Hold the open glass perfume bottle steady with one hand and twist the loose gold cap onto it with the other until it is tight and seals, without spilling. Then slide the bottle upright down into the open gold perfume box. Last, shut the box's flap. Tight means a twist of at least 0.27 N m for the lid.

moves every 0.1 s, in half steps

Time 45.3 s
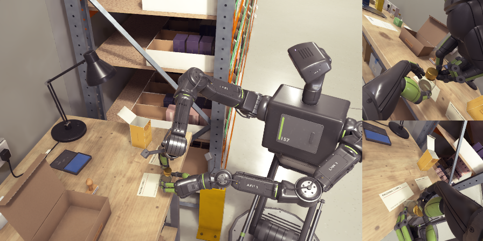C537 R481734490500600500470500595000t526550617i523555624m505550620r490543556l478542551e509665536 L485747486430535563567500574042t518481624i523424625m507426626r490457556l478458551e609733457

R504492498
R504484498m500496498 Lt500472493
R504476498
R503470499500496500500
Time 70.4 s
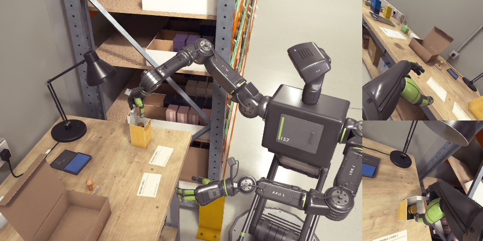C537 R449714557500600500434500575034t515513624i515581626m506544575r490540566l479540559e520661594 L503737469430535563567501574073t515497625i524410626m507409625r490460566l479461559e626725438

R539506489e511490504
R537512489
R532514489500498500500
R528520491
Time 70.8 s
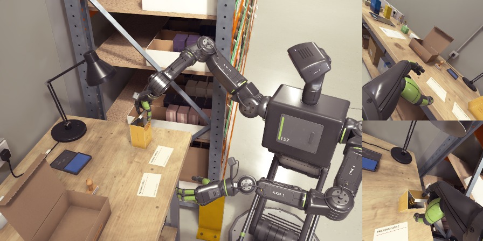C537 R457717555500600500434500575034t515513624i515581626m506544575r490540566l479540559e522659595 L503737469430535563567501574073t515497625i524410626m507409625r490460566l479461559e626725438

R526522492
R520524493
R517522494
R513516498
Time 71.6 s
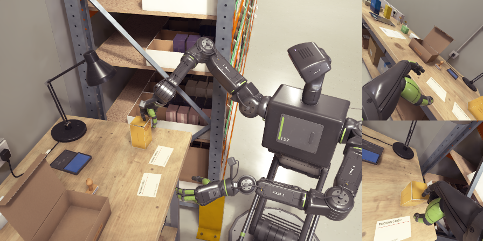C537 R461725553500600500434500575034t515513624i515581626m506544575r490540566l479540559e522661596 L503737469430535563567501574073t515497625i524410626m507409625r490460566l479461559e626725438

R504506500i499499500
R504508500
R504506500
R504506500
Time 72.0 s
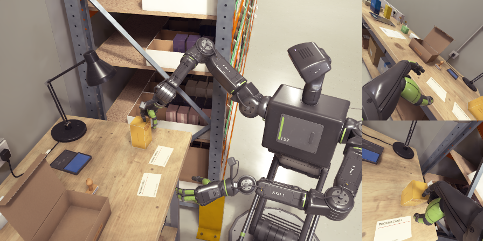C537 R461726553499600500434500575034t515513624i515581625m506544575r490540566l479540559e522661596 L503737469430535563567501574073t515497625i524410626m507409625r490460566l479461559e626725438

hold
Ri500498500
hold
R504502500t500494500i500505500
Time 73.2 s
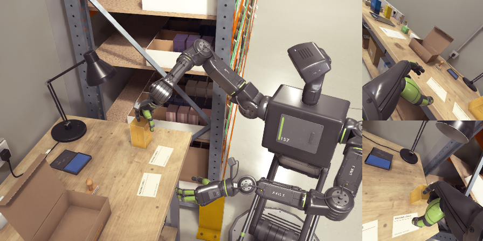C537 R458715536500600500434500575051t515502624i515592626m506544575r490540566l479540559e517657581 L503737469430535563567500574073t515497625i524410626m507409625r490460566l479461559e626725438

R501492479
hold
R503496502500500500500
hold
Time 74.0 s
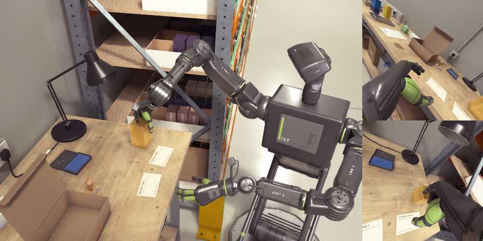C537 R458714533500600500434500575051t515502624i515592626m506544575r490540566l479540559e516656579 L503737469430535563567501574073t515497625i524410626m507409625r490460566l479461559e626725438

hold
hold
hold
hold
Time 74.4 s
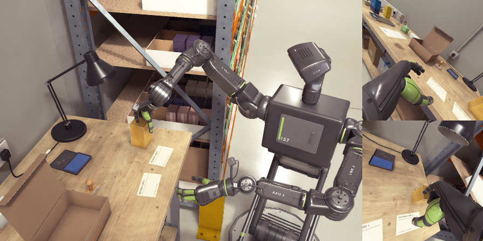C537 R458714533500600500434500575051t515502624i515592626m506544575r490540566l479540559e516656579 L503737469430535563567501574073t515497625i524410626m507409625r490460566l479461559e626725438

done
